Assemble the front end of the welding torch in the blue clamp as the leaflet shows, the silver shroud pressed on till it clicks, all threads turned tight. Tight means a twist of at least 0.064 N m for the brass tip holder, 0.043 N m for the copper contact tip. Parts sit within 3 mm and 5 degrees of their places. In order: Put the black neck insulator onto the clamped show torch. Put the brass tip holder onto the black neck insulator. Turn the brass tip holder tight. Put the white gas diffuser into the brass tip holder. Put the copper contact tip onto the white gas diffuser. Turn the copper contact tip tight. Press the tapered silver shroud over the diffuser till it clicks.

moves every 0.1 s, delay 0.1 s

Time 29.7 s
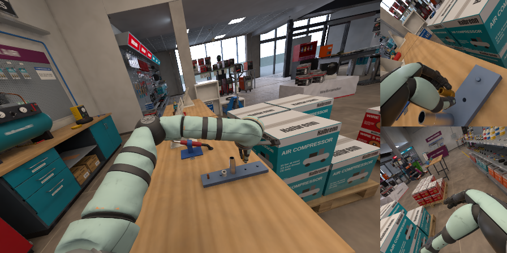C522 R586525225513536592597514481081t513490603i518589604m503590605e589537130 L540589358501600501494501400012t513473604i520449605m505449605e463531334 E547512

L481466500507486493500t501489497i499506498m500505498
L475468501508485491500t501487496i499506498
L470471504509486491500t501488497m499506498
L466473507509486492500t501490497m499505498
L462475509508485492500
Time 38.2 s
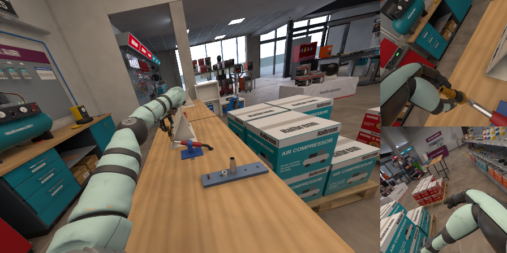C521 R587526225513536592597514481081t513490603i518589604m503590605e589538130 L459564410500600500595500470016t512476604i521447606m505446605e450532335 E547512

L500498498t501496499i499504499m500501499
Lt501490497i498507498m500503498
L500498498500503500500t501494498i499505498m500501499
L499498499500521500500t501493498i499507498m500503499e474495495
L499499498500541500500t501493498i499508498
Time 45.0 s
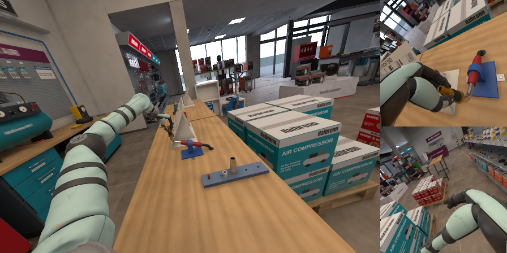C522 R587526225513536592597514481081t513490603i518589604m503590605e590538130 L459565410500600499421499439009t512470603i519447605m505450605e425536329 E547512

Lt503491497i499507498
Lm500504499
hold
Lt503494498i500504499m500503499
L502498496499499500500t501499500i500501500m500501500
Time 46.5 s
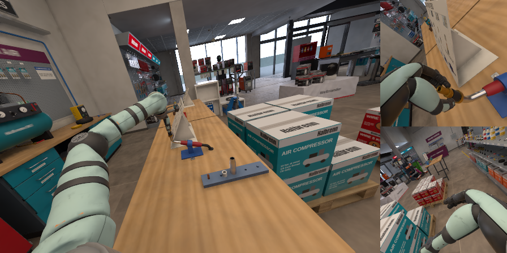C521 R587526225513536592597514481081t513490603i518589604m503590605e589538130 L459565410501600499549498413018t511475604i520444605m505445605e426534329 E547512

L500497498500448501500
L500498498500448502500m499500500
L500498499500456502500i500501499
L501498498501476502500
hold
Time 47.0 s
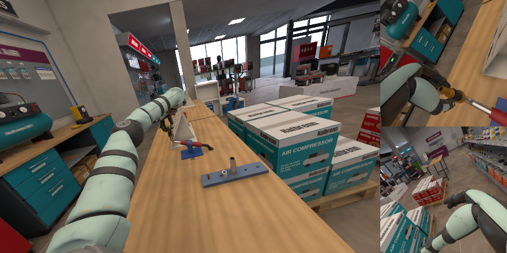C522 R587526225513536592597514481081t513490603i518589604m503590605e589538130 L459565410501600500596499474018t511475604i519444605m504446604e451533335 E547512

hold
Li500501500
hold
Lt502500501i501499501m501499501
Lt502497501m501503501
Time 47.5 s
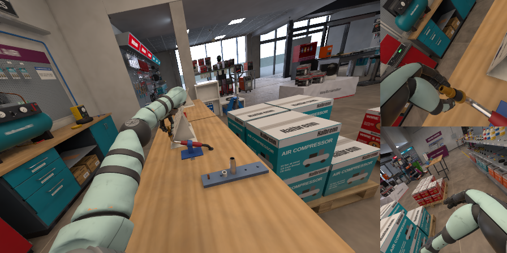C521 R587526225513536592597514481081t513490603i518589604m503590605e589538130 L459565410500600500597500474018t511475604i519444605m504446604e452533336 E547512

Li500499500
Lt501498500i500502500m501500500
Lt501491498i499507499m500503499
Lt502484494i499511498m500507497
Lt502482493i499511497m499508497
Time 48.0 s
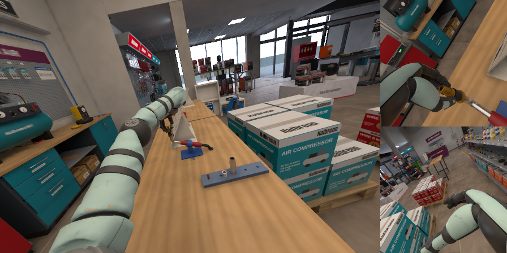C521 R587526225513536592597514481081t513490603i518589604m503590605e589538130 L459565410500600500597500474010t512470604i520446606m505449604e452533335 E547512

Lt502487495i499509497m500505498
L499498498500501500500t502492498i499507498m500502500
L499498499500518499500t502493498m500501500
L499499499500538499500t501494498i499506498
L499499498500549499500
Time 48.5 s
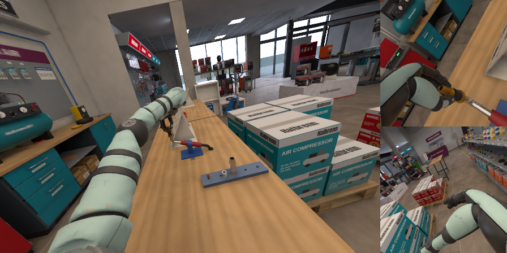C521 R587526225513536592597514481081t513490603i518589604m503590605e589538130 L459565410500600500590500456009t512470604i520446605m505450605e439533334 E547512

L500498499500551500500
L500498499500551500500i499507498
L501498499500552499500m500501499
L501498498500552499500t502495499i499506499
L502498498500551499500t502494498i499507498
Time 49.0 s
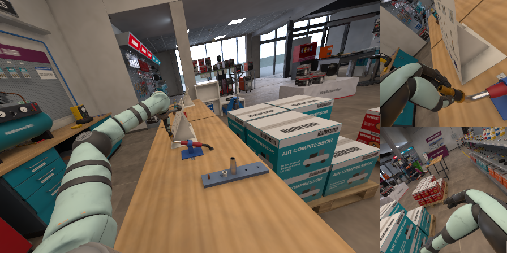C521 R587526225513536592597514481081t513490603i518589604m503590605e590538130 L459565410499600500505500400010t512470604i520445605m505449604e418535326 E547512

L502498498500551499500t503492498i499508498m500504499
L502498498500551499500t503491497i498509497
L502498497500552499500m500505498
L502498497500550500500i499508498e531501519
L503498497500534499500m501505498
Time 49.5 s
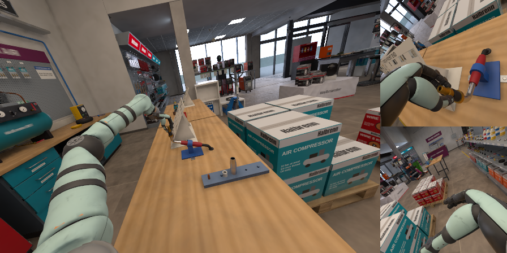C522 R587526225513536592597514481081t513490603i518589604m503590605e590538130 L459565410500600500420500439009t511470604i520446605m504449604e423536328 E547512

L503497496500514499500t504490497i499508498
hold
Lt505490497i499505499m500504499
Lt504492498m500503499
L502498495500499501500t502497499i500502499m500501499
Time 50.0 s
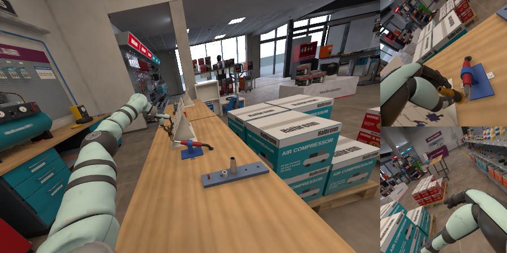C522 R587525225513536592597514481081t513490603i518589604m503590605e590538129 L459565410501600500414501450010t511471604i520447605m505449605e426536329 E547512

L502498495500497501500t500501500i500500499m500500499
L502498496499481500500t500501500i500499500m500499500
L502498496499461500500t500502500i500498500m500499500
L501498496499450500500t501501500i500497500m500498500
L500498497500448500500t501503500i500496500m500498500
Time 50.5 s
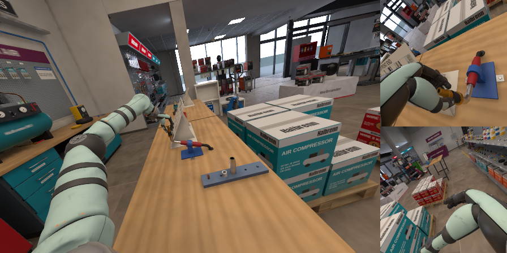C521 R587526225513536592597514481081t513490603i518589604m503590605e589538130 L459565410500600499449499414016t510473604i520445605m505444605e417535325 E547512

L500499499500448500500i500498500m500500499
L500499499500447500500t500502500
L501498499500447500500
L500498499501447501500
L500498499500447501500e542493517
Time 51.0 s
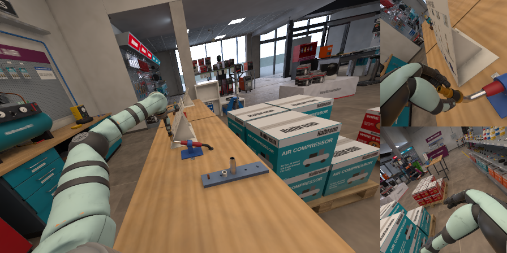C521 R587526225513536592597514481081t513490603i518589604m503590605e589538130 L459565410501600499543499410019t511476604i520443605m505444605e424534329 E547512

L500498499500447501500
L500497499500450502500
L499497499500453502500t500501500
L500497498501463502500t501502500
L500497497501481502500m501499500
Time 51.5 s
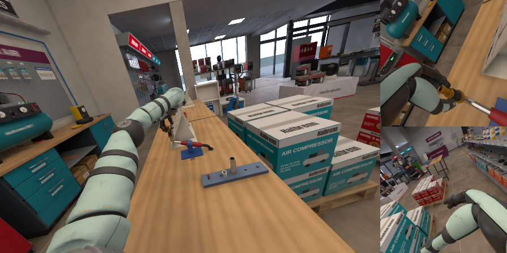C521 R587526225513536592597514481081t513490603i518589604m503590605e589538130 L459565410502600500597498474020t511477604i520443605m505444604e451533335 E547512

hold
Lt501501500m500499500
Lm500499500
Lm500500501
Lt500498500i500501500
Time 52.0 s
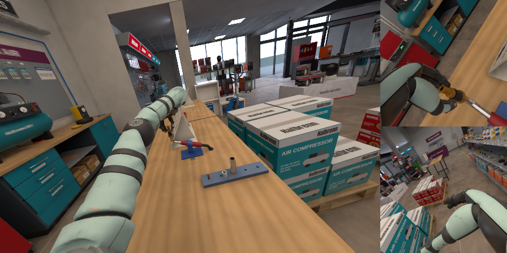C521 R587526225513536592597514481081t513490603i518589604m503590605e589538130 L459565410501600500598500479022t512478604i520443605m505443605e454534336 E547512

Lt500496500i500504500m500504500
Lm500505500
Lt500496500i500504500m500505500
Lt501500500i499501500m500500499
Lt501494499i499504499m500502499
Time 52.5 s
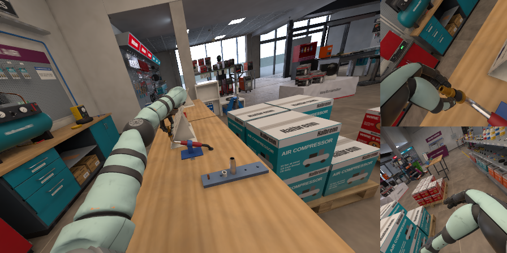C521 R587526225513536592597514481081t513490603i518589604m503590605e589538130 L459565410500600500598500479014t513474604i520446605m505448605e454534336 E547512

Lt502486495i498508497m500505497
Lt502483494i499510497m499507497
L500498498500502500500t501488495i499508497m500504498
L499498498500518500500t501488496i499509498m500505499
L499499498500537500500i498510497
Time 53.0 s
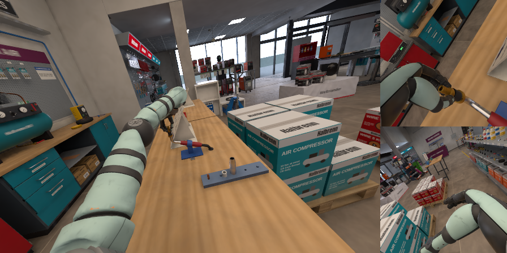C521 R587526225513536592597514481081t513490603i518589604m503590605e589538130 L459565410500600500595500468009t513470603i520446605m505450604e448533335 E547512

L499499498500547499500t502486495m500506498
L499499498500551499500t502485494i498511496
L500498499500553499500i498512496m499506497
L501498499500552499500t502487495
L501498498500552499500i499511497m500505498
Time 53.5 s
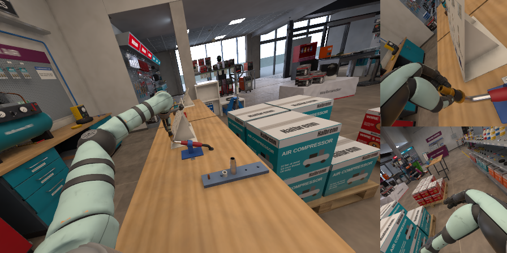C521 R587526225513536592597514481081t513490603i518589604m503590605e590538130 L459565410500600500529500404008t512470603i520446605m504450604e422535328 E547512

L501498498500553500500t503488496
L502498498500553500500t503489496
L502498497500552499500i498510497m500505498
L502498497499552499500t503491497
L502498497499552499500i498509497e531502517
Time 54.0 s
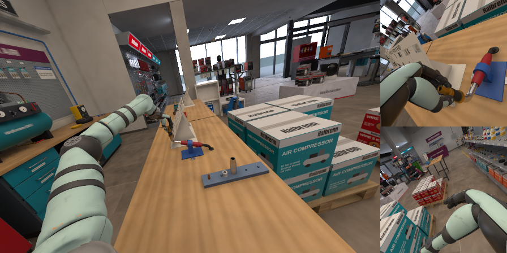C522 R587526225513536592597514481081t513490603i518589604m503590605e590538130 L459565410499600499435499424009t512470603i520446605m505449604e419536326 E547512

L503498496500537499500
L503497496501515499500
Lt504489496
hold
L502498495t504489497i499506498m500504498
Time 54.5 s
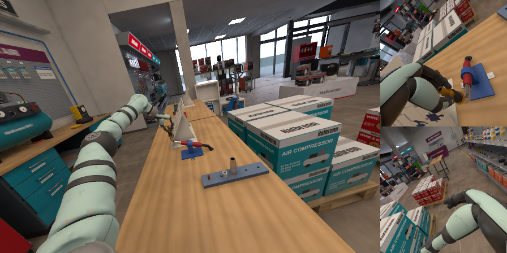C522 R587526225513536592597514481081t513490603i518589604m503590605e590538129 L459565410501600501414501449009t511471603i520448605m505450604e426536329 E547512

Lt502495499i499503499m500502499
L502498495499498500500t500501500i500499500m500499500
L502498495499482501500
L501498496499462501500t501502500i500498500m500499500
L500498496499451500500t501502500i500497500m500499500
L500499497500448499500m500499499
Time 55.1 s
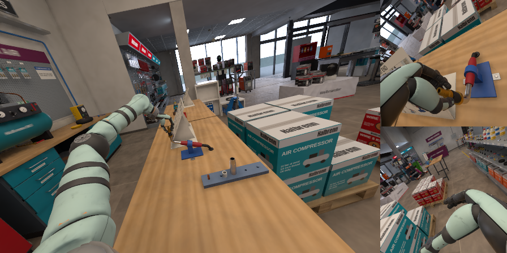C521 R587526225513536592597514481081t513490603i518589604m503590605e589538130 L459565410499600499447499415016t511474604i520445605m504445605e417535325 E547512

L500499499501448499500t500502500
L501498499500448500500
L501498499500447500500m500503499
L500498499500446500500e532496515
L500498499500447501500
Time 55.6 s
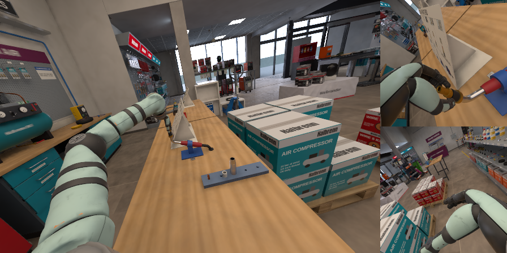C521 R587526225513536592597514481081t513490603i518589604m503590605e589538130 L459566410501600499532499405018t511475604i520444605m504445604e424534329 E547512

L500497499500447502500
L500498499500449502500i500501500e557495515
L500498498500453502500
L499496498501462502500m500499500
L500497498501480501500
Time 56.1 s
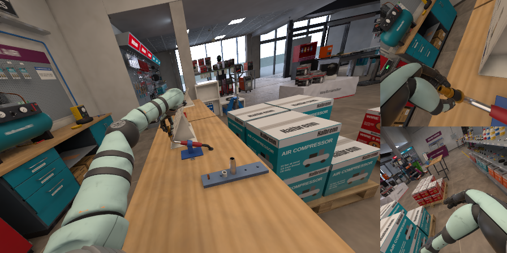C521 R587526225513536592597514481081t513490603i518589604m503590605e589538130 L459565410501600499595499468017t511475604i520444605m504446604e451533335 E547512

hold
L498498497500498501500t501501500m500499501
Li500499500
Li500499500
Lt501498501i500504500m501503501
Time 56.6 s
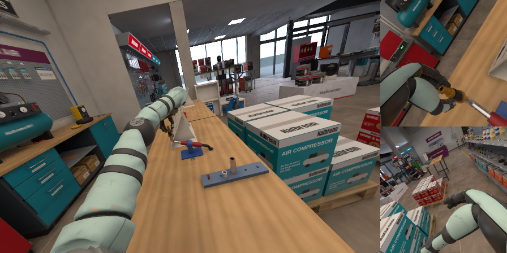C521 R587526225513536592597514481081t513490603i518589604m503590605e589538130 L459565410500600499598500479019t512476604i520444605m504445605e455534336 E547512

Lt501497501m501504500
Li500505500m501504500
Lt501499500i500501500m500500499
Lt501494498i499504499m500502499
Lt501492497i499505498m500503498
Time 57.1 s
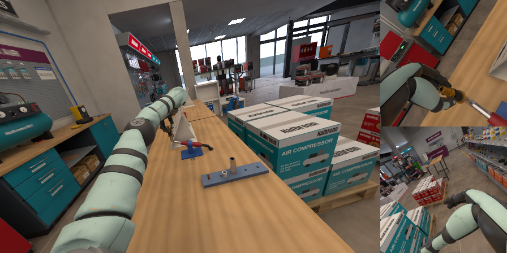C521 R587526225513536592597514481081t513490603i518589604m503590605e589538130 L459565410500600499598500479012t513472604i520446606m505449604e455534336 E547512

L500498499500508500500t501496498i499503498m500502499
L500498498500526500500t501494498i499506498m500503499
L499498498501542499500t501490497i499508498m500505499
L499498498500549499500t502487496i499510498m500506498
L500498498500551499500t502485495i499511497m499507498
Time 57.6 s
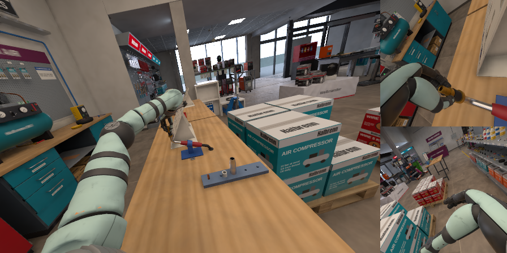C521 R587526225513536592597514481081t513490603i518589604m503590605e590538130 L459565410500600500572500431009t513470603i520446605m506450604e434533332 E547512

L501499498500552499500t502484494i498512496m499508497
L501498498500553499500t502483494i498513496
L502498498500553499500t502486495i498511496m500507497
L502498498500552499500t502489496i498510497m500506497
L502498498500552499500t503491497i498509497m500505497
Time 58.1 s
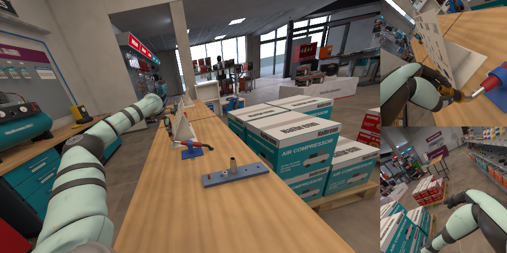C521 R587526225513536592597514481081t513490603i518589604m503590605e590538130 L459565410500600500481500402008t512469603i521446605m505451604e417535324 E547512

L502498497500552499500t503493498i498508498m500504498
L502498497500552500500t503494498i499508498
L503498497500548500500
L503498496500529499500e527500515
Le511499505
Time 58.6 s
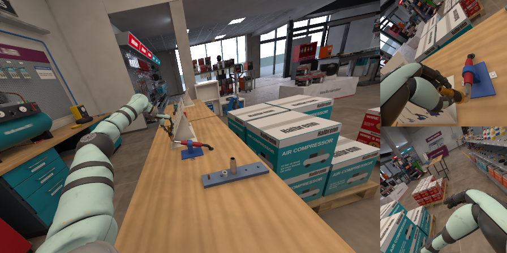C522 R587526225513536592597514481081t513490603i518589604m503590605e590538129 L459565410500600501414501449009t511471604i520448605m504451604e425536329 E547512

L502497495t503491498m501504499
hold
Lt502494499i499504499m500503499
L502498495499499500500t501498499i500501499m500501499
L502498495499493500500t500501500i500499500m500500499
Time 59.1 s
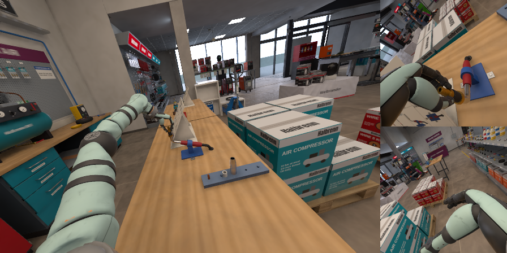C522 R587526225513536592597514481081t513490603i518589604m503590605e590538129 L459565410500600501415500448011t510472604i521447605m504449605e425536329 E547512

L501498496499476500500t501502500m500499500
L501498496499459500500t501502500i500498501m500499500
L501498496499452500500t501502500i500497500m500499500
L500499498500450499500t500503500i500497500m500499499
L500499499500450499500
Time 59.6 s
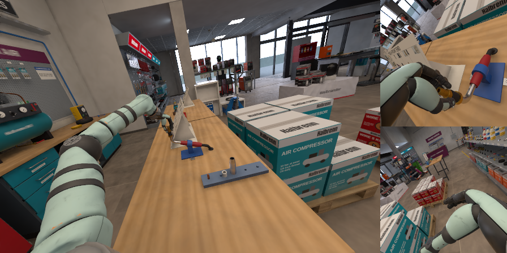C521 R587526225513536592597514481081t513490603i518589604m503590605e589538130 L459565410500600500468500405018t511475604i520445605m504444605e416535324 E547512

L500499499500450500500m500502498
L500499499500450500500i500499500
L501498499500449500500e532494515
L500498499500449501500
L500497499500454502500
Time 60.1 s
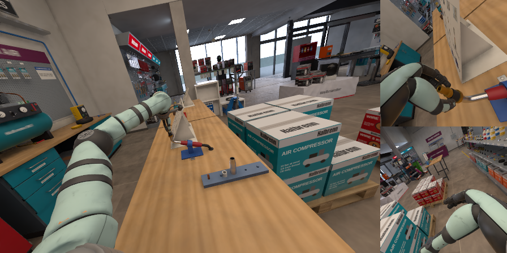C521 R587526225513536592597514481081t513490603i518589604m503590605e589538130 L459565410501600500557499418019t511476604i521443606m504445604e428533330 E547512

L500498498500472501500
Lt501501500m500499501
L498498498500498501500
hold
Lt501498501i499504500m501501501
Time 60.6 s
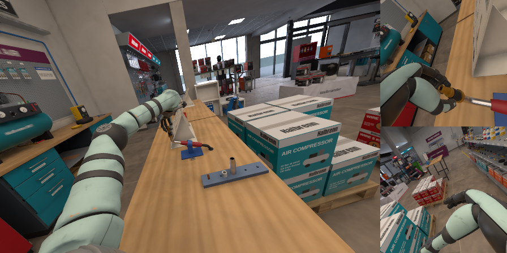C521 R587526225513536592597514481081t513490603i518589604m503590605e589538130 L459565410501600500576499435021t512477604i521443606m504445605e434533332 E547512

Lt501496501i499506500m501503501
Lt501496500i500502499m501504500
Li500503499m500500499
L500498498500505500500t501492497i499506498m500502498
L500498498500523500500t502486494i498509497m500505497
